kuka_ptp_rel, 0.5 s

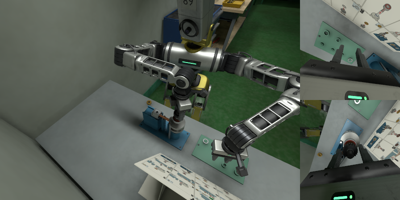R joints 113 11 -95 93 -67 89 -41, 387 23 230, 0 0 -100, 84 54 0, 52. L joints 111 43 -118 90 -74 78 51, 490 241 131, 0 0 -100, 16 -99 0, 39. Torso joints 348. Base. Camera 786 74 764, -60 -29 -75, -38 92 -5

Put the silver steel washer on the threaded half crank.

R: PTP_REL {A1 2.97, A2 -0.32, A3 1.02, A4 -2.25, A5 2.98, A6 2.22, A7 -1.36}
R: GRIP(52.5)
L: PTP_REL {A1 0.21, A2 1.58, A3 -0.68, A4 5.70, A5 -1.53, A6 -1.58, A7 4.06}
L: GRIP(45.6)
SET_torso({t1 -1.1})
